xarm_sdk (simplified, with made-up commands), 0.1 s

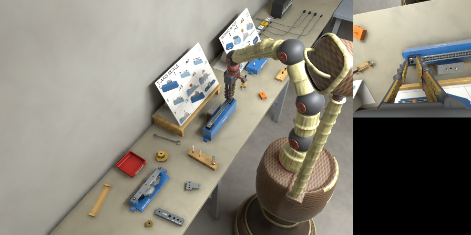R 498 -231 126, 1 -1 -100, 19 98 -1, 25. Base. Camera 13 1050 1472, 38 -54 -75, -86 -51 -7
arm.set_servo_cartesian([498.0, -230.8, 125.6, -179.7, 0.5, 169.3])
arm.set_gripper_position(164)
base.move(0.0, 0.0, 0.0)

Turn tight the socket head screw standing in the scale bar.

arm.set_servo_cartesian([498.4, -227.0, 125.9, -179.1, 0.3, 200.8])
base.move(0.0, 0.1, 0.0)
